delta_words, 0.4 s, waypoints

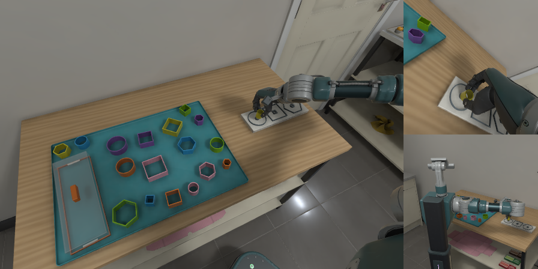R 253 611 574, 0 100 0, -42 0 91, 20, tips 16 27 124, 24 61 125, 7 63 125, -10 43 56, -22 42 51. Base. Camera 1493, 2 80 60, 100 -3 0

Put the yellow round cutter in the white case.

R left 2 down 6 away 2 close 15t501511497i499495499m500494498r500500500l501499501 B500500500
